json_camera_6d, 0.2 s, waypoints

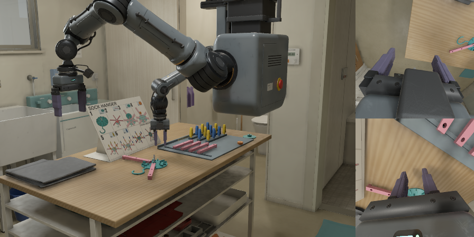R -88 124 1800, 1 98 20, 100 -2 2, 36. L -374 -28 1233, 1 98 20, 56 -17 81, 94. Base. Camera 542, -1 -98 -20
{"right": {"position": [-0.088, 0.124, 1.800], "rotation": [-0.022, -0.196, 0.980, 1.000, -0.017, 0.019], "gripper": 0.036}, "left": {"position": [-0.374, -0.028, 1.233], "rotation": [-0.827, -0.100, 0.553, 0.562, -0.171, 0.809], "gripper": 0.094}, "base": [0.000, 0.000, 0.000]}

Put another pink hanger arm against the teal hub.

{"right": {"position": [-0.072, 0.119, 1.818], "rotation": [-0.388, -0.177, 0.905, 0.922, -0.089, 0.378], "gripper": 0.037}, "left": {"position": [-0.374, -0.028, 1.233], "rotation": [-0.827, -0.100, 0.553, 0.562, -0.170, 0.810], "gripper": 0.094}, "base": [0.000, 0.000, 0.000]}
